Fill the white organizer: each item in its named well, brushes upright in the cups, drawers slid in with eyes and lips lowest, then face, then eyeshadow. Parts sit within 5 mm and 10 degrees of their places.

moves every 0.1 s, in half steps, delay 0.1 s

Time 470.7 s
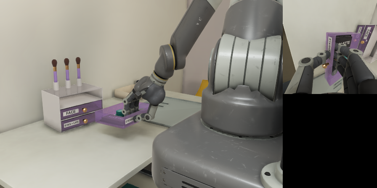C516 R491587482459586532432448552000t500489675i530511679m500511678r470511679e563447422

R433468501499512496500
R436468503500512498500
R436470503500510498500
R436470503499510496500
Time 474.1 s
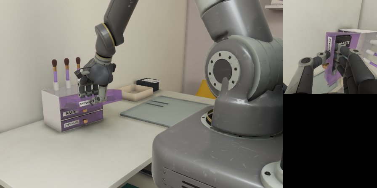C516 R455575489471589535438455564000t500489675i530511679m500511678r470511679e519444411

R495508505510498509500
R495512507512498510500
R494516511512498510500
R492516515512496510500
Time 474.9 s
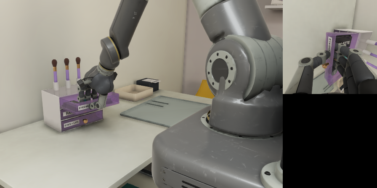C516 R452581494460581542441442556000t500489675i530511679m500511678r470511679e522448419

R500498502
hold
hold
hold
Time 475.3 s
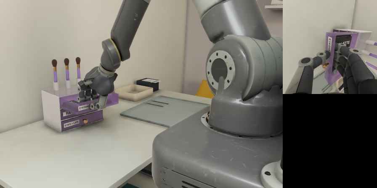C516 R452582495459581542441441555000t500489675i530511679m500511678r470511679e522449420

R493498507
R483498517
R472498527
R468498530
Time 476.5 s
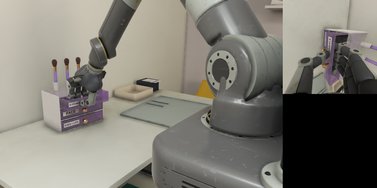C516 R440582507459581541440442555002t500487675i530513679m500513679r470512679e516457426

Rt500497500i500503500m500503500r500503500
R500502500t500497500r500502500
hold
hold
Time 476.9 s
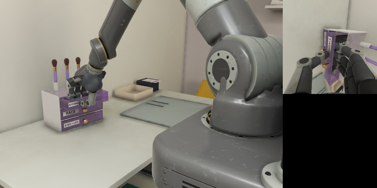C516 R439582507459581542441441555008t500484675i530516679m500516679r470515679e516457426

hold
R502484500i500501499m500501499r500501499
R502468498i500500499m500500499
R509462494
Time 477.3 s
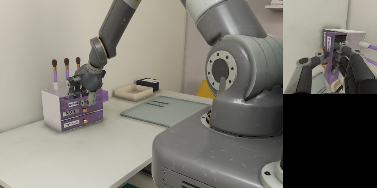C516 R440578507458581542441441555009t500484675i530516678m500516678r470516678e517455425

R518470489498500498500t500502501i500496500m500497500r500497500
R530482485495500497500t500505499i500496499m500496499r500495499
R537496478495500497500t500501501i500497500m500497500r500497500
R539502477496500499500t500507497i500495498m500495498r500495498
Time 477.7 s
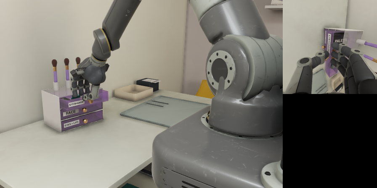C516 R446575502460582540440443556003t500486675i530513678m500513678r470512678e522450422

R537506478493500497500t500499501i500499500m500499500r500501500
R526520486r500501500
R515534491i500502501m500502501
R506538497
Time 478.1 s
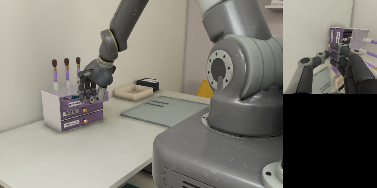C516 R451579500461584538439445558002t500486675i530512678m500512678r470512678e525450423

R499530504
R486518513
R477508520
R475502522
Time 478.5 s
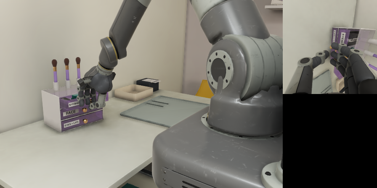C516 R448584503461584538439446558003t500486676i530512678m500513678r470512677e522454426

R475500522r500501501
R477500522
R479500520r500502501
R481500517r500502501
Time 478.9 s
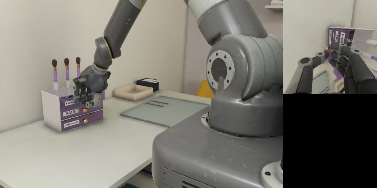C516 R444584507461584538439446558003t500486676i530512678m500513678r470511677e519457428

R482500515
R488500512r500503501
R491500508
Rr500503501
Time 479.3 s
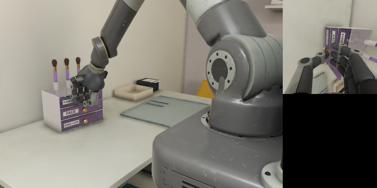C516 R441584510461584538439446558003t500486676i530512678m500513678r470511678e517459429

hold
Rr500503502
Rr500504502
hold
R498500502
hold
R498500500
hold
Rr500504501
R502498498t500496500i500504500m500504500r500509501
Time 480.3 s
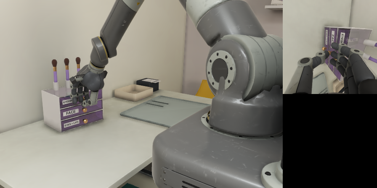C516 R441583510461584538439445558003t500486676i530512678m500513678r470512678e517459429

R514488487t500487500i500512500m500512500r500519500
R530474473t500487500i500513500m500512500r500521500
R546462458r500510499
R555456450r500500499
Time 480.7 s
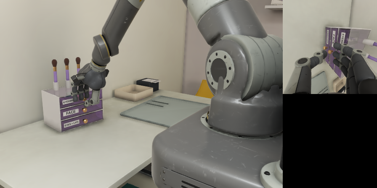C516 R445580505461584538439445558024t500475676i530523678m500523678r470529678e522452424

R546464458r500495500
R532476470
R516488485
R507494495
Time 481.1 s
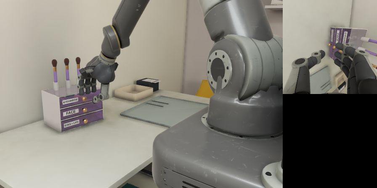C516 R454573497461584538439445557029t500472676i530526678m500525678r470526678e529445418

hold
hold
hold
hold
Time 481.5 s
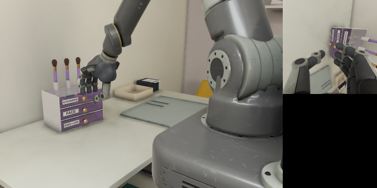C516 R454572497461584538439445558029t500472676i530526678m500525678r470526678e529445418

hold
hold
hold
hold
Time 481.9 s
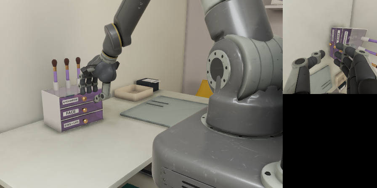C516 R454572497461584538439445558029t500472676i530526678m500525678r470526678e529445418

hold
hold
hold
hold
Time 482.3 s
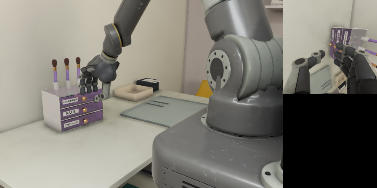C516 R454572497461584538439445558029t500472676i530526678m500525678r470526678e529445418

done
